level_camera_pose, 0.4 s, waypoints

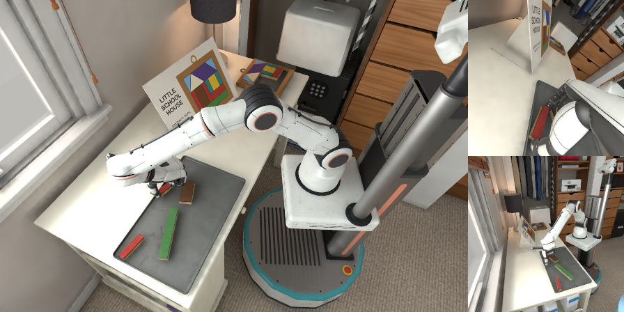R -216 953 599, 0 100 0, 66 0 75, 56, tips 21 13 177, 22 119 178, 9 62 92, -14 58 82, -31 58 75. Base. Camera 1760, 2 79 61, 100 -3 0
R446738400500600500566500575056t500500500i500500500m500500500r500500500l500500500 B500500500

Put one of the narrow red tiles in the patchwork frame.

R448728403500600500568500574042t501511500i501489500m500503497r500502498l500501498
